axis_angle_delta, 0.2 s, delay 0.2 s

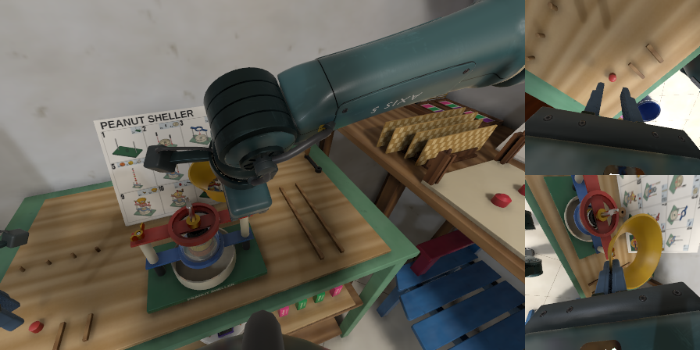R 381 46 291, 50 17 -85, 80 29 52, 3. L 267 460 90, 0 0 -100, -67 -74 0, 31. Base. Head 0 40. Camera 114 0 551, 77 0 -64, 0 -100 0

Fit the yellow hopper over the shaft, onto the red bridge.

right position: -1.9 6.8 0.8; rotation: 0.09 -0.15 0.99 8.4; gripper: 0.5
left position: 0.0 0.0 0.0
base: 0.0 0.0 0.0
head: 0.1 0.1
